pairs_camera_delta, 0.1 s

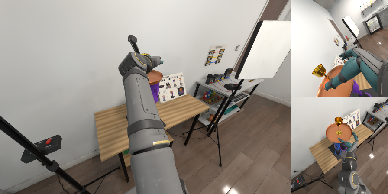R 16 -178 460, -27 -40 88, 96 -8 26, 81, tips 13 -11 103, 18 89 104, 3 89 105. Base. Camera 704, 0 -83 -56

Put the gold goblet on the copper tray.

done
